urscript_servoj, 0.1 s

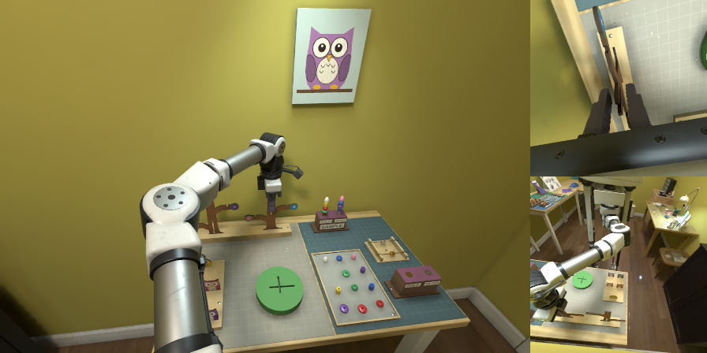R joints -10 104 98 65 74 88 48, 830 -247 131, 0 -1 -100, -98 22 0, 20. Torso joints 592. Base. Camera 256 -29 606, 82 -28 -50, -32 -95 0
servoj([-0.1740, 1.8168, 1.7148, 1.1379, 1.2845, 1.5410, 0.8451])
rq_move(208)
set_torso([0.592])
set_base([0.000, 0.000, 0.0000])

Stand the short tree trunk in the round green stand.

servoj([-0.1741, 1.8156, 1.7153, 1.1384, 1.2856, 1.5395, 0.8452])
rq_move(255)
